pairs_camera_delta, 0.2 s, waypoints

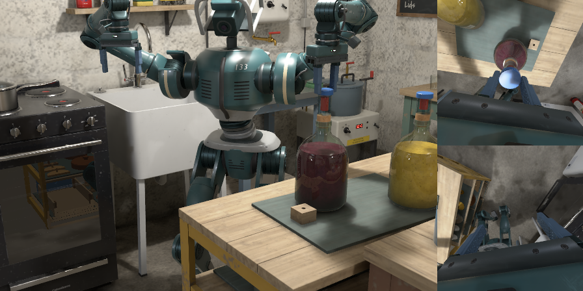R -311 -245 1672, 2 96 29, -95 -7 30, 110. L 295 -158 1440, 2 95 30, -87 16 -47, 43. Base. Camera 628, -2 -96 -29

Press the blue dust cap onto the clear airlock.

R: position x=+0 y=+0 z=+0 | L: position x=+0 y=+9 z=+2 grip=-8 | base forward=+0 left=+0 turn_left=+0.0
